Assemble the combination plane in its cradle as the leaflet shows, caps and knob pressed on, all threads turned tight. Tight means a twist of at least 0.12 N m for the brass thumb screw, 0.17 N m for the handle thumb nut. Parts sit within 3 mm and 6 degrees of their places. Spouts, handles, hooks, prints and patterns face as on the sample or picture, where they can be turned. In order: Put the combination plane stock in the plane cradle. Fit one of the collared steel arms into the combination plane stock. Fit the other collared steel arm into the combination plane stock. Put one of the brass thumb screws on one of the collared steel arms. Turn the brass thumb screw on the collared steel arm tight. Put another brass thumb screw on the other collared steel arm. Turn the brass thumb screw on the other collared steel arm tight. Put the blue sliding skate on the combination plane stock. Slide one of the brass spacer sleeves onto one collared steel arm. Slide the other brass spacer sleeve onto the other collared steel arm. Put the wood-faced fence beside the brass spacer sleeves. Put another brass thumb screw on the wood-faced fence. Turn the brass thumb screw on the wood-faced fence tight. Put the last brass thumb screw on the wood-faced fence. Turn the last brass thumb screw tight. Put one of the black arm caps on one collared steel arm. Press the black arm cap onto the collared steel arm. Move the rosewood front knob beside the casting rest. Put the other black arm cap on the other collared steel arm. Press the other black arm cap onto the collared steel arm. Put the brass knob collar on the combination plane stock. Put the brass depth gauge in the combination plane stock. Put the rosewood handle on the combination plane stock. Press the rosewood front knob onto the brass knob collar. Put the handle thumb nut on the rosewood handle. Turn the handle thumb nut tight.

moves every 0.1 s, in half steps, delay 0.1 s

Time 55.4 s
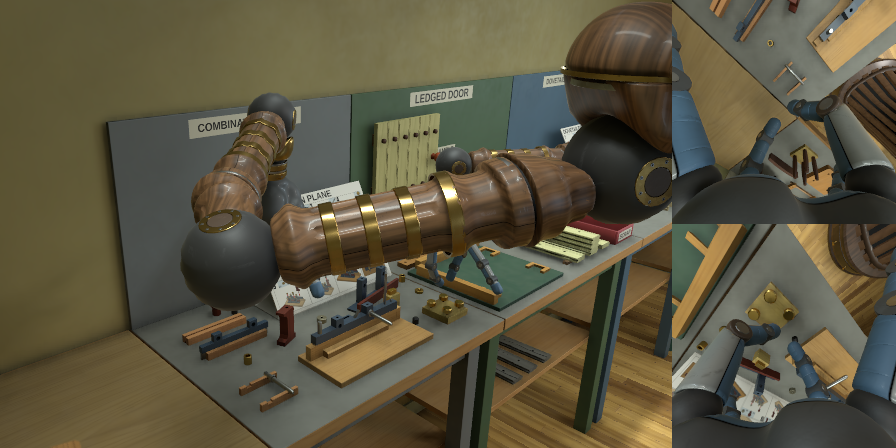C519 R569648590500600500427500431022t500479679i646500657m500521679r354500657e674573595 L471608510492599507573500568022t500521679i646500657m500479679r354500657e475559402

L531582500501500502500
L513596500501500502500e516554494
L506600498e516548494
L503598497503500500500e519552494
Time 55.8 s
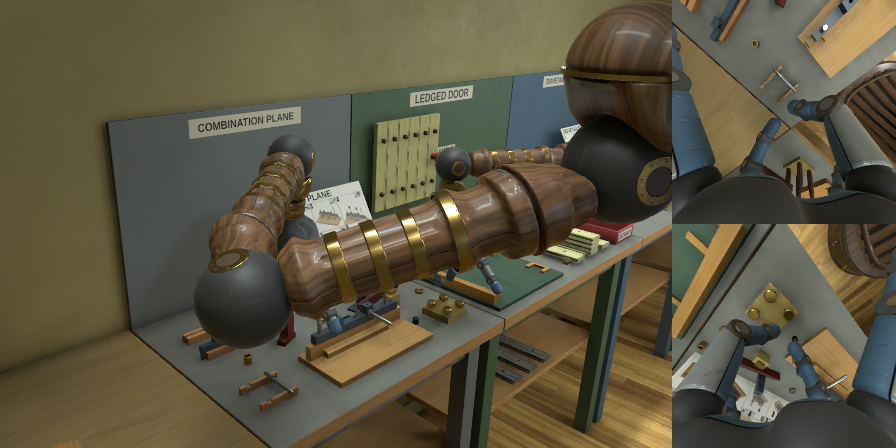C519 R569648590500600500427500431022t500479679i646500657m500521679r354500657e673573595 L477628510492599508573500568022t500521679i646500657m500479679r354500657e478570401

L504600499e522554495
L503600500503500503500e521552497
L503596500e521548500
L502588499
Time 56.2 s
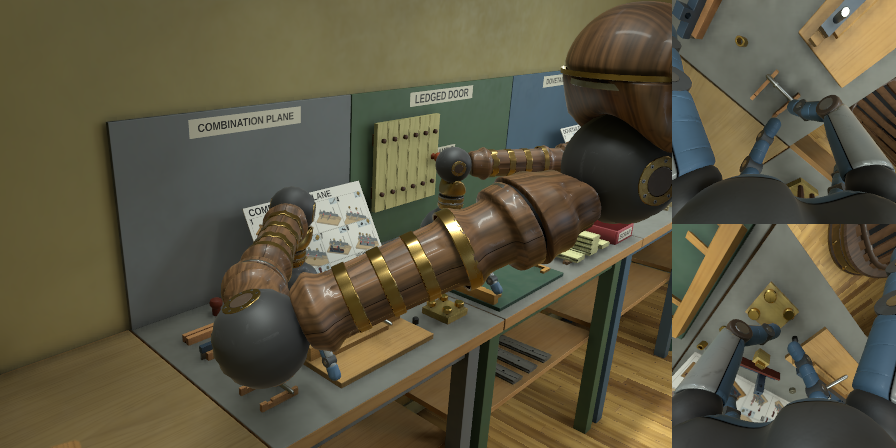C519 R569649590500600500427500431022t500479679i646500657m500521679r354500657e674573595 L477650510491599509573500568022t500521679i646500657m500479679r354500657e482581399

L503566497e524548501
L504540499501500502500e520538502
L503516500
L502502499501500502500
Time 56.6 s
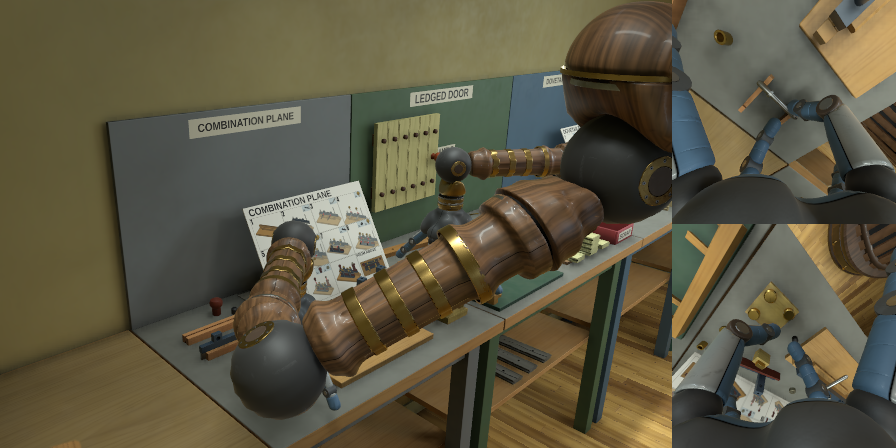C519 R569648590500600500427500431022t500479679i646500657m500521679r354500657e673573595 L477663510491599510573500568022t500521679i646500657m500479679r354500657e487590398

hold
hold
hold
L498512501
L495526504
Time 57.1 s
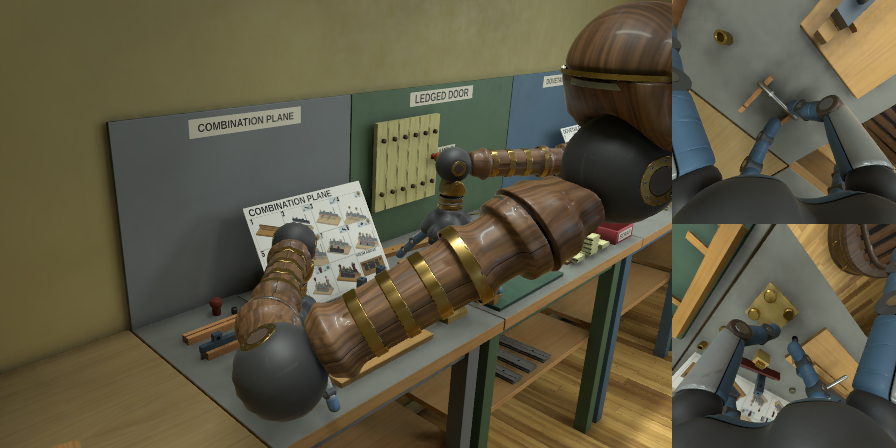C519 R569649590500600500427500431022t500479679i646500657m500521679r354500657e673573595 L477664510490599510573500568022t500521679i646500657m500479679r354500657e488591398

L497530503
L498528501
L500516500
hold
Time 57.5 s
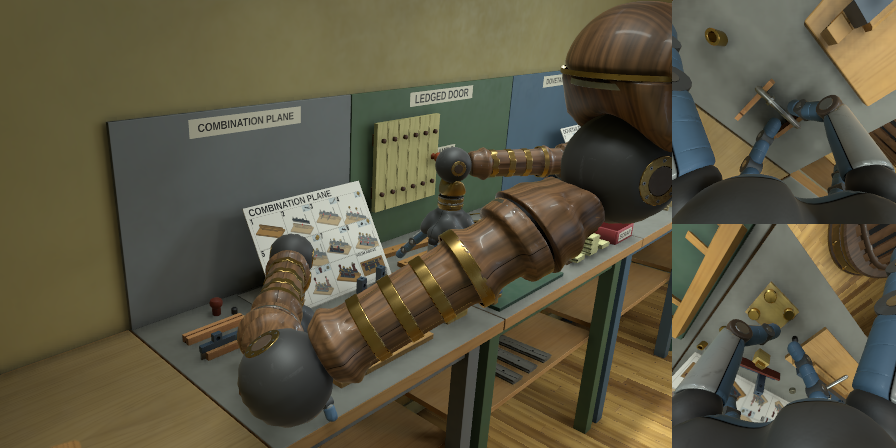C519 R569649590500600500427500431022t500479679i646500657m500521679r354500657e673573595 L475670510491599510573500568022t500521679i646500657m500479679r354500657e489594399

hold
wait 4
Rt500495502i498500502m500504502r502500502
Rt500474507i490500508m500526507r510500508
Rt500443508i477500516m500557508r523500516
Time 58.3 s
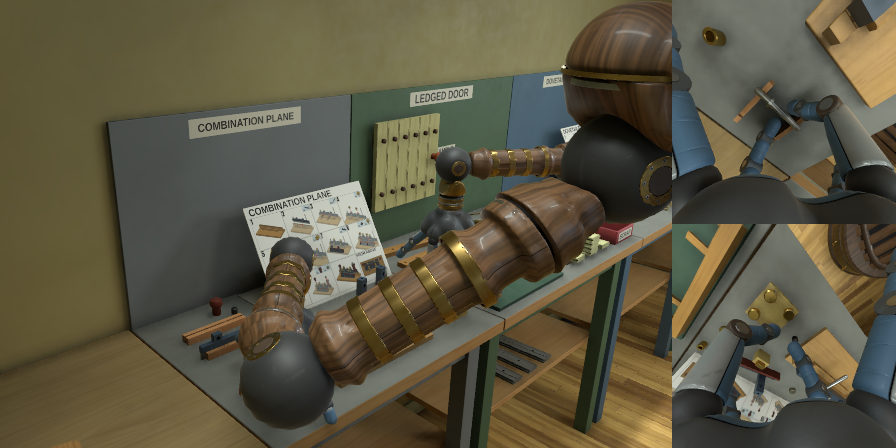C519 R569649590500600500427500431024t500478680i646500658m500522679r354500658e673573595 L475671510491599510573500568022t500521679i646500657m500479679r354500657e489594399

Rt500436502i469500518m500576500r531500518
Rt500439493i474500514m500564493r526500514
Rt500462491i484500507r516500507
hold
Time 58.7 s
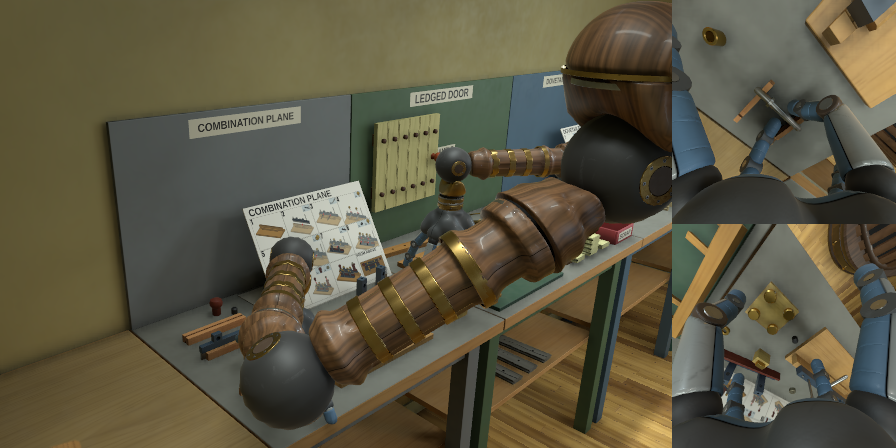C519 R569649590500600500427500431148t500417687i620500675m500584687r380500675e673573595 L475671510491599510573500568022t500521679i646500657m500479679r354500657e489594399

hold
hold
Rt500501500
Lt500495500m500505500
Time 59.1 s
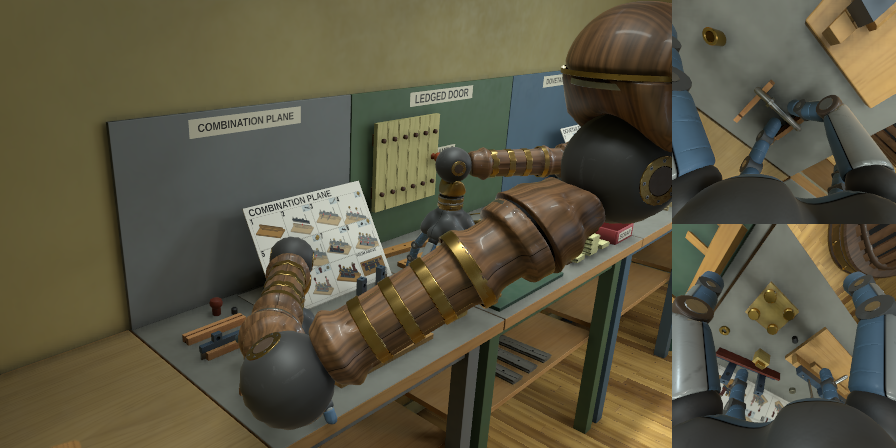C519 R569649590500600500427500431195t500389679i610500679m500609679r390500679e673573595 L475671510491599510573500568022t500521679i646500657m500479679r354500657e489594399

Rt500501500 L504500499
Lt500495500m500505500
Lt500495500m500505500
Lt500495500m500505500
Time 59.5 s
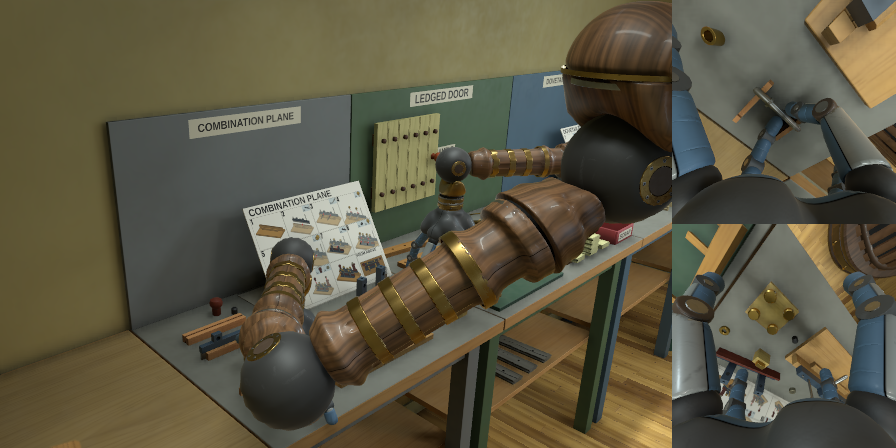C519 R569649590500600500427500431195t500390679i610500679m500609679r390500679e673573595 L476671510491599510573500568014t500516679i646500657m500483679r354500657e489594399

Lt500494500m500506500
Lt500500499m500504499
Lt500492495i497500503m500512493r503500503
L502492499t500484490i494500505m500522485r506500505
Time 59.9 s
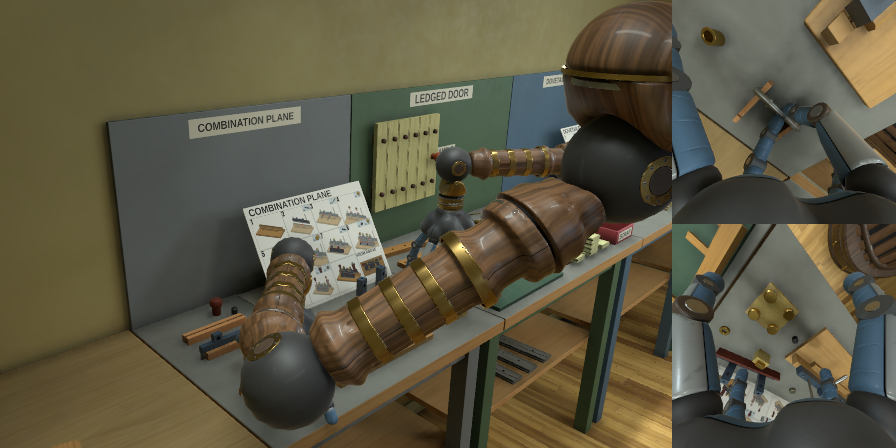C519 R569649590500600500427500431195t500390679i610500679m500609679r390500679e673573595 L476671510490599510573500568007t500513680i646500657m500487680r354500657e489594399

L502478499t500479486i492500506m500529479r508500506e491486505
L502454499i492500506m500528480r508500506e485476505
L503426500t500480487i492500506r508500506e480468504
L511412504i492500505m501529480r508500505e478466511
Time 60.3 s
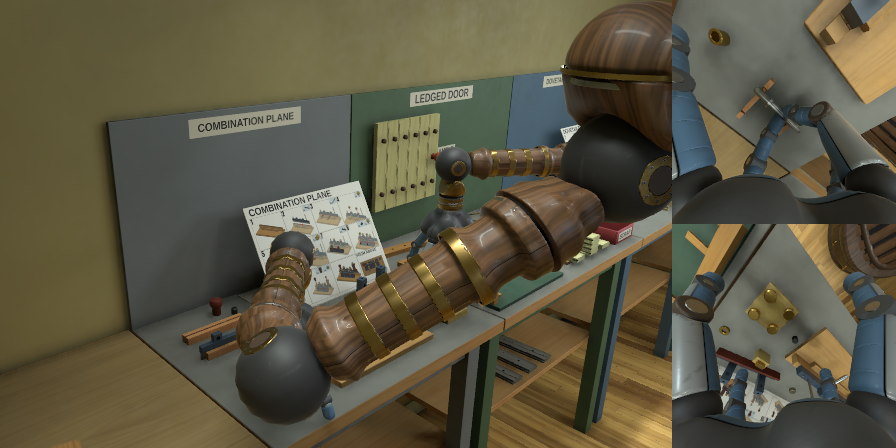C519 R569649590500600500427500431195t500390679i610500679m500609679r390500679e673573595 L475666510490599510573500568003t500511678i638500663m500488679r362500663e488592398

L528410511t500481488i492500505r508500505e478468521
L552430524i492500505r508500505e484480537
L576460537i492500505r508500505e491496555
L591484546i492500504r508500504e496510566
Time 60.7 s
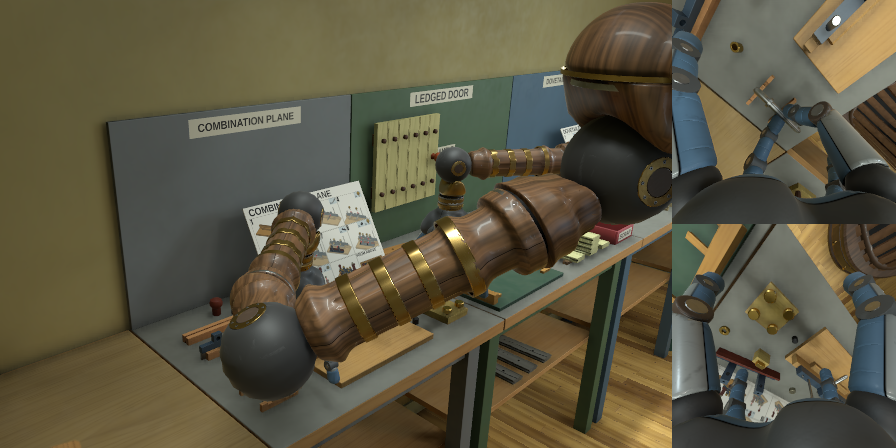C519 R569648590500600500427500431195t500390679i610500679m500609679r390500679e673573595 L481648513490599511573500568003t500511678i629500670m500488679r371500670e484585401

L597496549i492500504r508500504e501516572
L597498549i493500504r507500504e504516576
L597498546e508518577
L592508543i496500502m500529479r504500502e513522573
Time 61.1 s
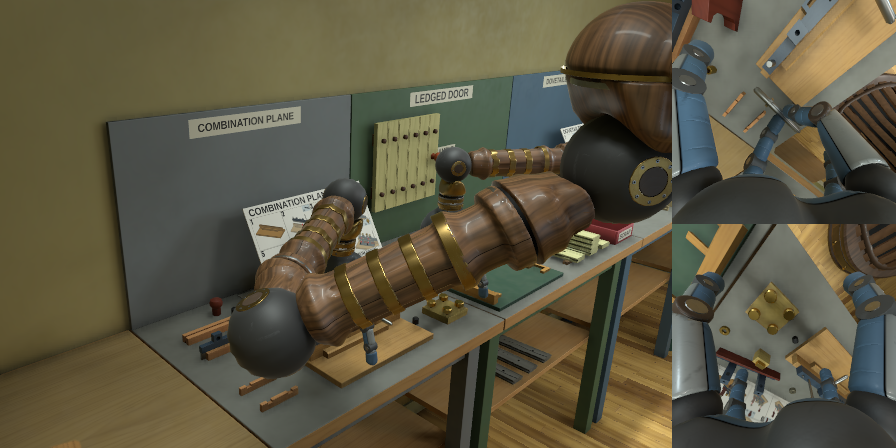C519 R569649590500600500427500431195t500390679i610500679m500609679r390500679e673573595 L501646524490599510573500568003t500511678i619500675m500488679r381500675e484588416

L579522538e516522565
L553538528
L521550516
L498544510
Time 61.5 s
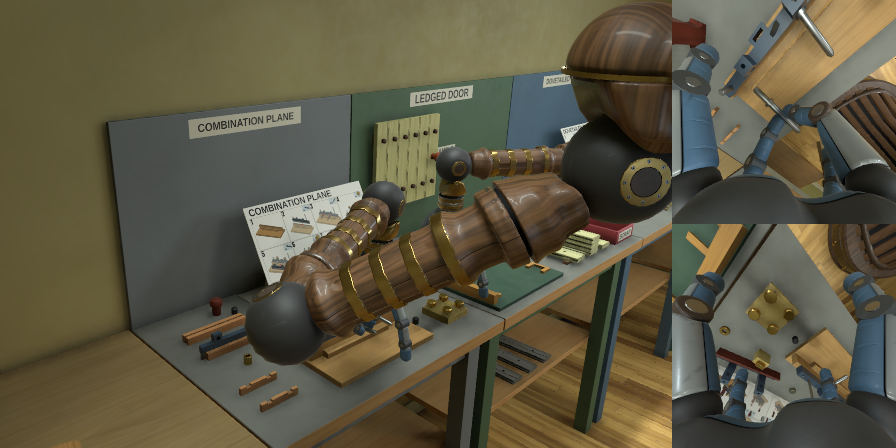C519 R569649590500600500427500431195t500390679i610500679m500609679r390500679e673573595 L517650532490599510573500568003t500511678i615500677m500488679r385500677e487593429

L488522510
L488504510e498494510
hold
L500498500
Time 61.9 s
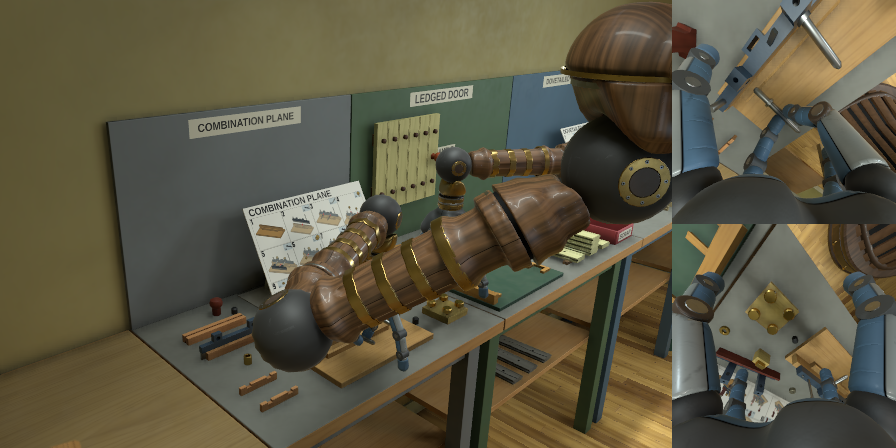C519 R569648590500600500427500431195t500390679i610500679m500609679r390500679e674573595 L516658535491599510573500568003t500511678i615500677m500488679r385500677e488595430

hold
hold
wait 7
L499498498
hold
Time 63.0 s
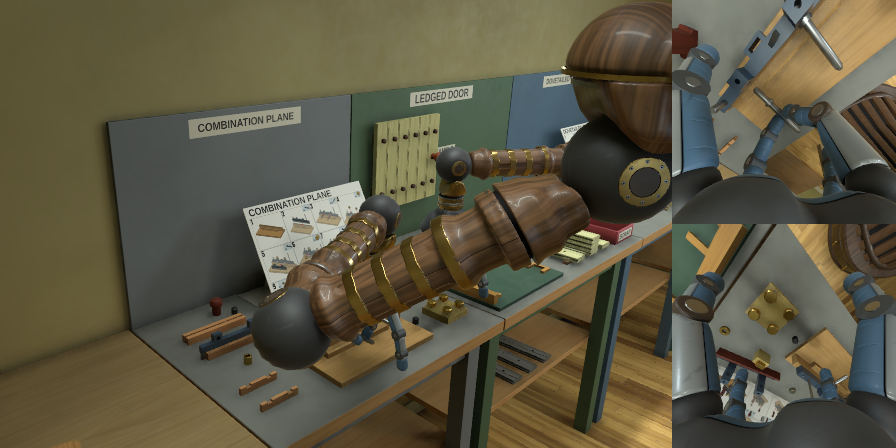C519 R569649590500600500427500431195t500390679i610500679m500609679r390500679e674573595 L516658535490599510573500568003t500511678i615500677m500488679r385500677e488595430

hold
hold
Rt500506500i494500500m500495500r506500500 L501498502501498502500
Rt500511500i489500500m500489500r511500500 L500498506
Rt500511500i489500500r511500500 L496498508501498502500
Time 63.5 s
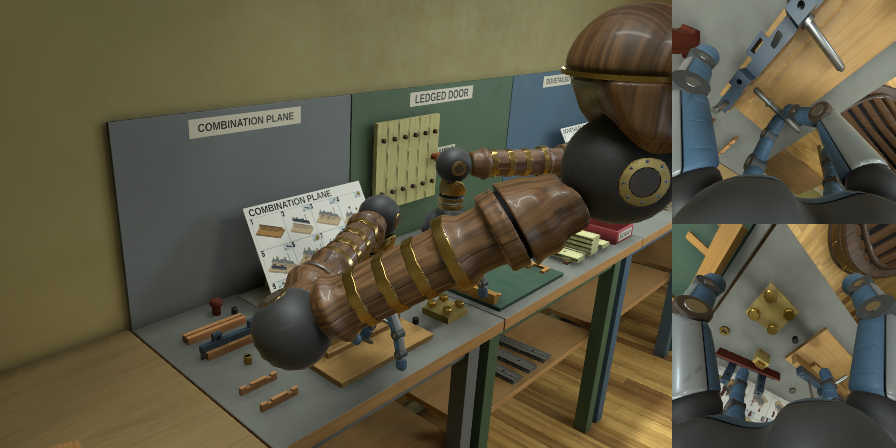C519 R569649590500600500427500431193t500394679i606500679m500606680r394500679e674573595 L516658535490599511573500569003t500511678i615500677m500488679r385500677e488595429

Rt500509499i489500499m500490499r511500499 L494498508
Rt500506500i489500500m500490500r511500500 L495498507501500502500
Rt500505500i489500500m500490500r511500500 L498496504
Rt500506500i488500500m500489500r512500500 L497498503
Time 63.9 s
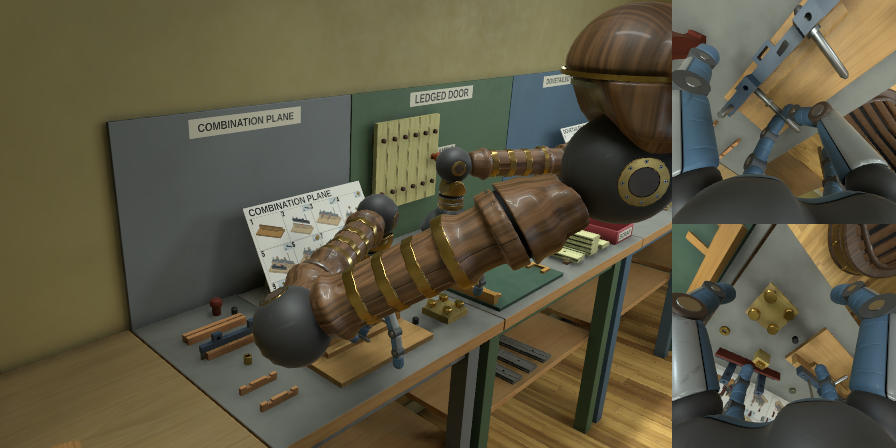C519 R569649590500600500427500431167t500406679i591500679m500592679r409500679e674573595 L514658537489599511572500569003t500511678i615500677m500488679r385500677e488595431

Rt500507500i488500500m500490500r512500500
Rt500508500i488500500m500489500r512500500 L500498500
Rt500508500i488500500m500489500r512500500
Rt500509500i488500500m500489500r512500500
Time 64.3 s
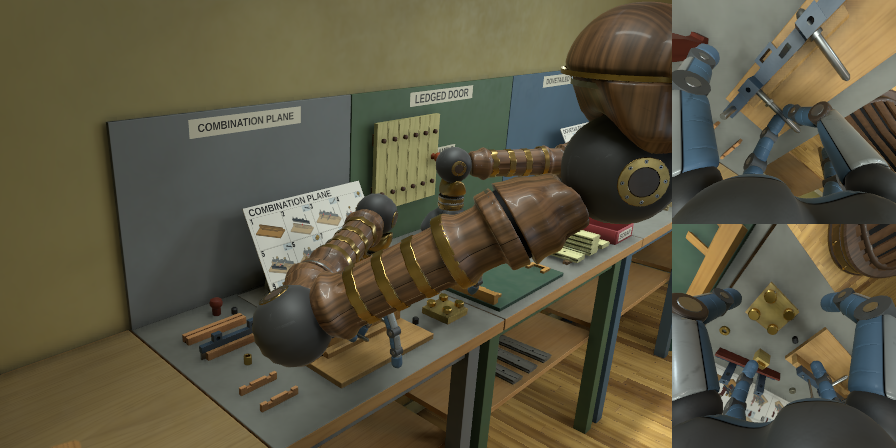C519 R569649590500600500427500431145t500415679i577500679m500579679r423500679e674573595 L514658538489599511572500569003t500511678i615500677m500488679r385500677e488595431

Rt500509500i488500500m500489500r512500500
Rt500509500i488500500m500488500r512500500
Rt500509500i488500500m500488500r512500500 Lm501530478
R500498497t500510500i488500500m500488500r512500500
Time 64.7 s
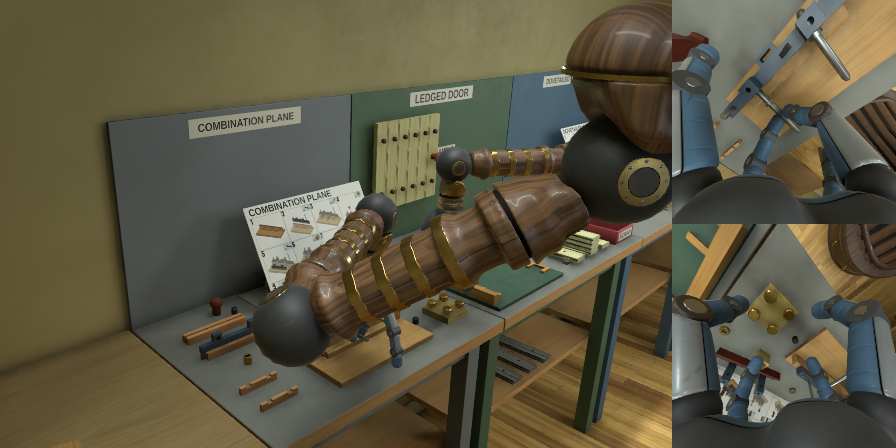C519 R569649590500600500427500431120t500426679i562500679m500565679r438500679e674573595 L514658538489599511572500569003t500511678i615500677m500488679r385500677e488595431

Rt500512500i488500500m500487500r512500500
Rt500512500i488500500m500487500r512500500
Rt500512500i488500500m500487500r512500500
Rt500512500i488500500m500487500r512500500
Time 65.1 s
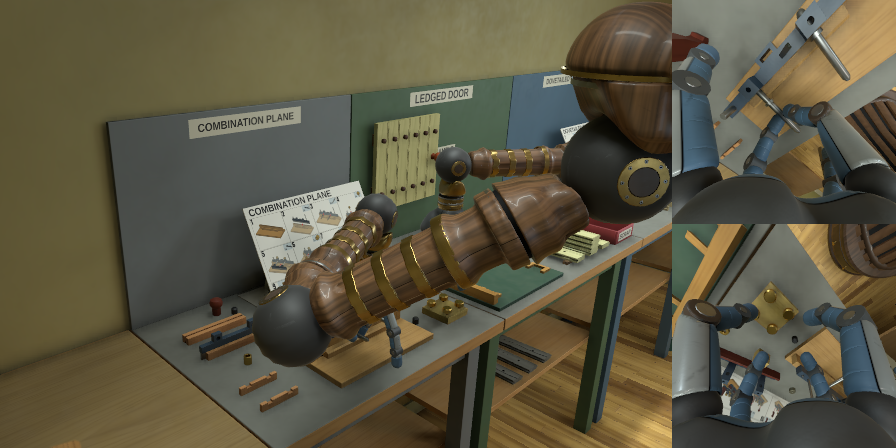C519 R569649590500600500427500431090t500441679i548500679m500550679r452500679e673573595 L514658538489599511572500569003t500511678i615500677m500488679r385500677e488595431

Rt500513500i487500500m500487500r513500500
Rt500513500i487500500m500486500r513500500
Rt500513500i488500500m500486500r512500500
Rt500513499i494500499m500493499r506500499
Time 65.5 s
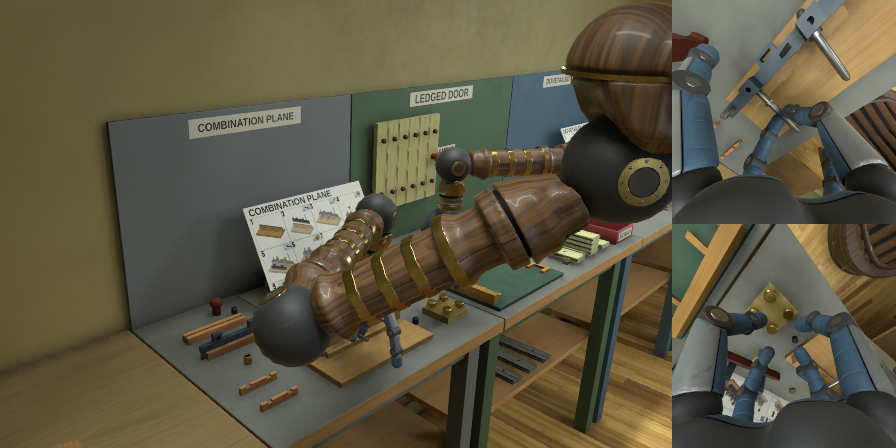C519 R569649590500600500427500431058t500457679i533500679m500535680r467500679e673573595 L514658538489599511572500569003t500511678i615500677m500488679r385500677e488595431

Rt500513500i496500500m500494499r504500500 L500498500
Rt500502499i496500498m500495498r504500498 L494498508
Rt500505497i487500495m500486495r513500495 L486498517
Rt500504500i499500500m500499500r501500500 L486498517e497490518
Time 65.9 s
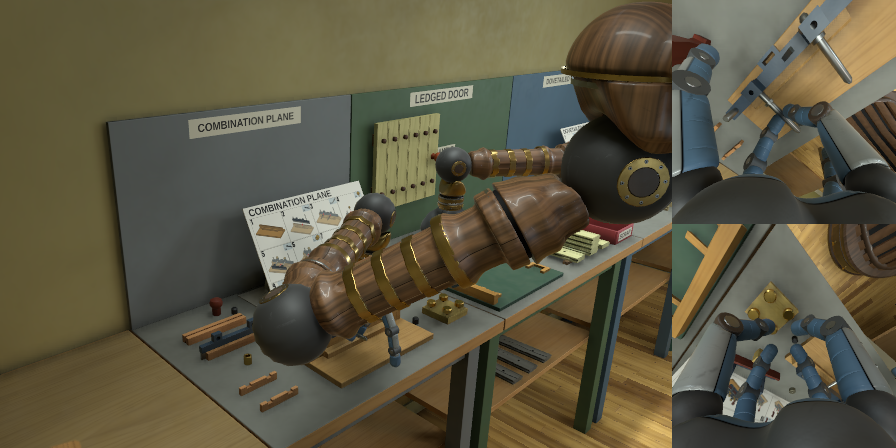C519 R569648590500600500427500431039t500468678i526500678m500526678r474500678e673573595 L512658539489599511572500569003t500511678i615500677m500488679r385500677e488595432

Rt500506499i495500498m500495498r505500498 L489498512t500482489m500530478e496490514
Rt500511496i488500493m500488493r512500493 L494498505
Rt500501501i504500502m500505502r496500502
Rt500501500i499500500m499500500r501500500
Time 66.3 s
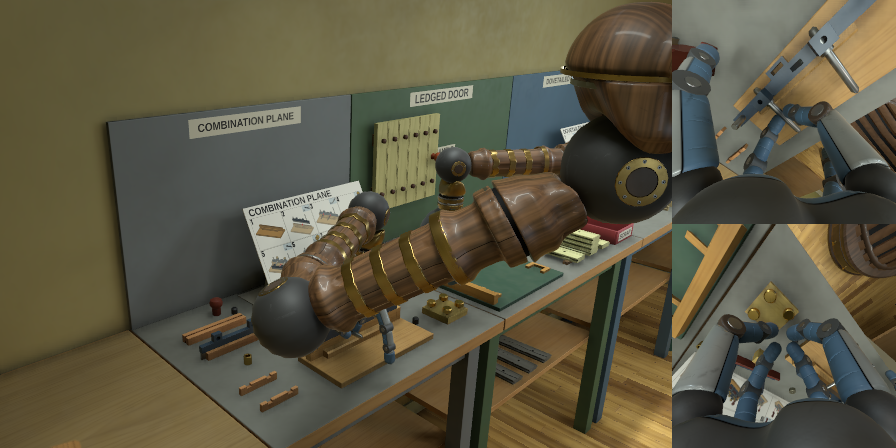C519 R569649590500600500427500431023t500475676i519500675m500518675r481500675e673573595 L510658542489599511572500569004t500511679i615500677m500489679r385500677e488593434

Rt500495503i511500505m500511505r489500505
hold
hold
hold
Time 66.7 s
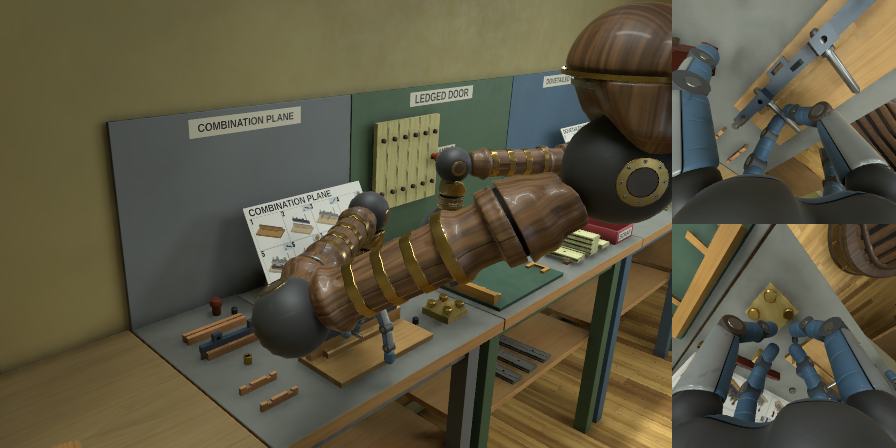C519 R569648590500600500427500431031t500474678i524500678m500524678r476500678e673573595 L510658542489599511572500569004t500511679i615500677m499489679r385500677e488593434

Lt500485491m501524483
Lt500494497m500510495
Lt500501500m500499500
Lt500501500m500499500
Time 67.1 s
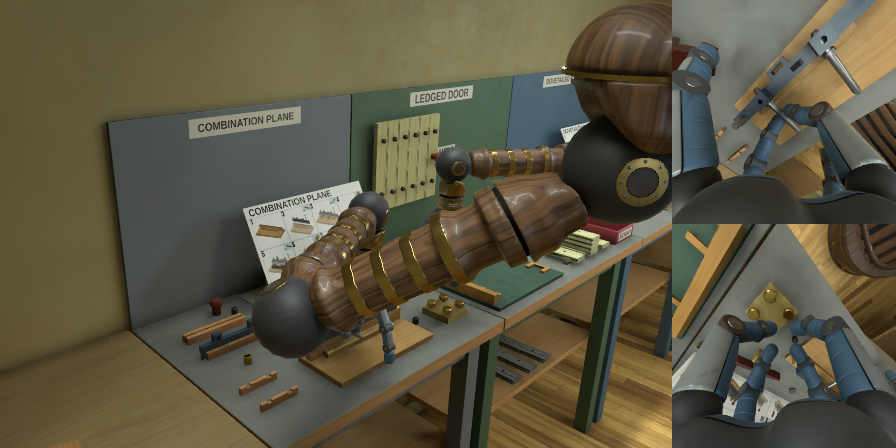C519 R569648590500600500427500431034t500473679i526500678m500526678r474500678e673573595 L510658542489599511572500569005t500512679i615500677m499488679r385500677e488593434

Lt500502499m500499499
Lt500502499m500499499
Lt500505499i504500498m500495499r496500498
Lt500507500i515500492m501493500r485500492
